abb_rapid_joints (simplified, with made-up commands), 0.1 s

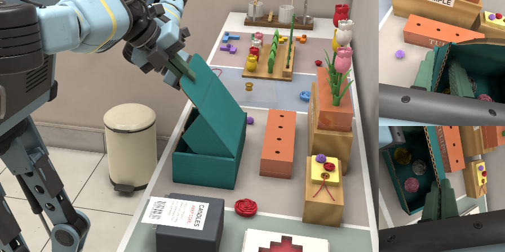R joints 114 18 -100 112 57 -63 1, 483 50 1082, 56 35 -75, 77 12 63, 2. L joints 80 42 -92 127 2 -93 97, 499 180 994, 87 15 -46, 17 -98 2, 22. Torso joints 491. Base. Camera 845 -874 1547, -31 80 -51, 93 36 0
T_ROB_R: MoveAbsJ [114.1,18.2,-99.7,111.7,56.8,-63.0,0.8], v10, fine, tool0;
T_ROB_R: g_MoveTo 2.0;
T_ROB_L: MoveAbsJ [79.6,42.1,-92.1,127.0,2.4,-93.2,96.9], v10, fine, tool0;
T_ROB_L: g_MoveTo 22.1;
Set_torso [491.2];
Set_base [0.0,0.0,0.0];

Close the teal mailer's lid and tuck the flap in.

T_ROB_R: MoveAbsJ [114.0,18.4,-99.7,111.8,56.6,-62.8,1.0], v10, fine, tool0;
T_ROB_R: g_MoveTo 0.2;
T_ROB_L: MoveAbsJ [79.6,42.2,-91.8,128.6,2.6,-94.8,96.7], v80, fine, tool0;
